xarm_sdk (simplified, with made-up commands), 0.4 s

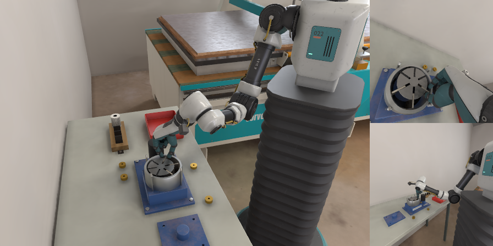R 469 -371 129, 0 0 -100, 33 -95 0, 3, tips 15 33 124, 16 60 125, 6 43 73, -10 40 64, -21 39 59. Base. Camera 1114 103 754, -72 -44 -53, -52 86 -1
arm.set_servo_cartesian([469.1, -371.3, 128.6, -180.0, 0.2, 19.0])
arm.set_gripper_position(30)
arm.move_thumb(15.2, 33.2, 124.2)
arm.move_index(16.0, 59.8, 125.0)
arm.move_middle(6.2, 43.4, 73.0)
arm.move_ring(-10.0, 40.1, 64.4)
arm.move_little(-21.0, 38.9, 58.5)
base.move(0.0, 0.0, 0.0)

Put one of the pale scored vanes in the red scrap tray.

arm.set_servo_cartesian([469.3, -370.6, 117.5, -180.0, 0.2, 19.0])
arm.move_thumb(15.2, 33.7, 124.2)
arm.move_index(16.0, 60.8, 125.0)
arm.move_middle(6.3, 43.3, 72.5)
arm.move_ring(-9.9, 40.6, 64.5)
arm.move_little(-21.2, 38.9, 58.3)
